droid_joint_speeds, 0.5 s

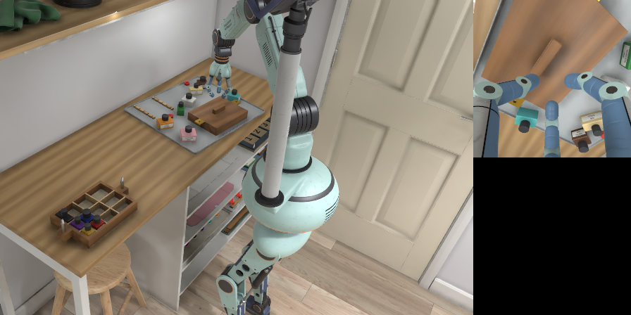R joints 31 40 93 2 45 -33, 461 -283 118, -2 0 -100, 100 0 -2, 36, tips 0 -26 147, 23 13 147, -23 13 146. Torso joints 321. Base. Camera -457 1204 1115, 37 -71 -60, -83 -54 13

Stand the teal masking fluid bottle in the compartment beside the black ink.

[0.34, 0.44, -0.87, 0.04, 0.42, 0.09, 0.75, 0.000, 0.000, 0.000, 0.000, 0.000, 0.000, 0.000, 0.000, 0.000, 0.000, 0.000, 0.000, 0.000]
